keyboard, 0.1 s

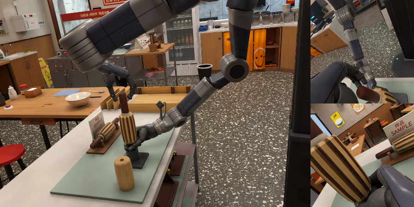R -163 499 861, -49 34 -80, -86 0 52, 0, tips 16 36 122, 17 53 124, 6 45 62, -10 43 56, -22 42 51. L -154 293 875, 0 100 -2, -96 -1 -30, 36, tips 15 -21 125, 24 -72 126, 6 -72 125, -10 -41 59, -22 -40 54. Base. Camera 581, -4 36 93, 99 12 0

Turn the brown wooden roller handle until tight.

L> r1 q12
